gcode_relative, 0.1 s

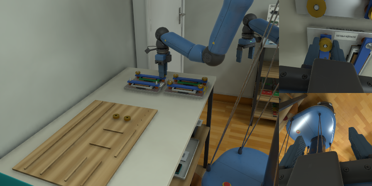R 243 -262 81, 0 0 -100, -26 -97 0, 94. L 508 186 60, 0 0 -100, -24 97 0, 27. Base. Camera -324 1152 567, 66 -61 -44, -70 -71 -6

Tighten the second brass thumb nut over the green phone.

T2 G91 G1 X0.0 Y0.0 Z0.0 A0.0 B0.0 C0.0 S42.0
